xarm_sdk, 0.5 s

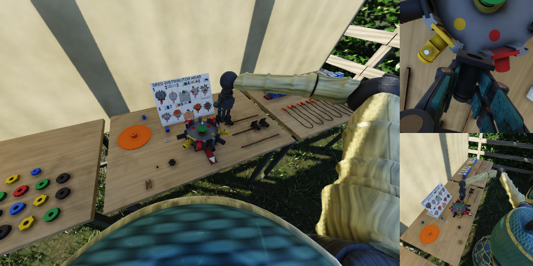R 731 -184 954, -1 0 -100, 95 31 -1, 27. Base. Head -4 48. Camera 129 -6 1493, 67 -4 -74, -6 -100 0
arm.set_servo_cartesian([731.4, -184.0, 954.3, -179.6, 0.0, 108.1])
arm.set_gripper_position(207)
base.move(0.0, 0.0, 0.0)
head.move(-3.7, 48.0)

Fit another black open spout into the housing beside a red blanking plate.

arm.set_servo_cartesian([729.8, -184.0, 943.6, -179.6, 0.0, 108.1])
arm.set_gripper_position(132)
